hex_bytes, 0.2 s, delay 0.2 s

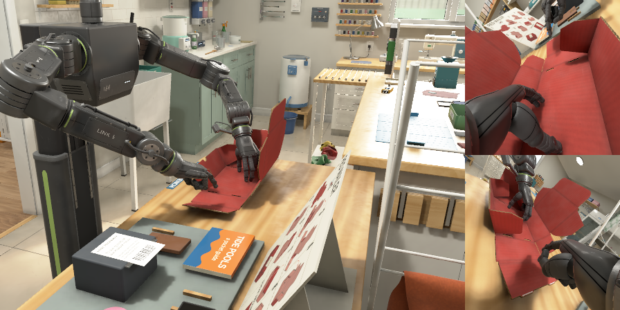R -79 480 1011, 20 98 10, 88 -22 42, 0, tips 28 65 79, 24 93 102, 4 34 54, -8 31 49, -19 31 46. L 44 521 1255, 1 100 -1, -33 1 94, 70, tips 12 2 105, 20 -80 105, 5 -81 105, -8 -34 55, -18 -33 50. Base. Camera 535, 1 34 94, 100 -2 0

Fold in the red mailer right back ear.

73E9059427767D989EFFF80080080080080080080080080080080080080080080080080080080080080008B80080080080080080080F7F7801800800800800800800800800800
